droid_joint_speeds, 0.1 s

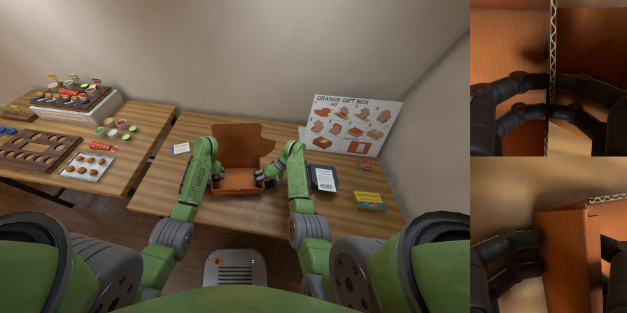R joints 6 -14 63 45 152 143 36, 436 -124 874, -23 48 -85, 9 88 47, 11, tips 19 -13 128, 18 14 128, -18 15 128, -18 -13 127. L joints -13 -18 66 57 132 131 57, 471 108 891, 2 0 -100, -4 100 0, 0, tips 18 9 129, 18 -5 129, -18 -8 130, -18 6 130. Torso joints 758. Base. Head 0 54. Camera 99 0 1595, 58 0 -81, 0 -100 0

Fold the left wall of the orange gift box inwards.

[0.00, 0.00, 0.00, 0.00, 0.00, 0.00, 0.00, 1.00, 0.000, 0.000, 0.000, 0.000, 0.000, 0.000, 0.000, 0.000, 0.000, 0.000, 0.000, 0.000, 0.00, 0.01, -0.03, 0.00, 0.02, -0.03, 0.02, 1.00, 0.000, 0.000, 0.000, 0.000, 0.000, 0.000, 0.000, 0.000, 0.000, 0.000, 0.000, 0.000, 0.000, 0.000, 0.000, 0.00, 0.00, 0.00]
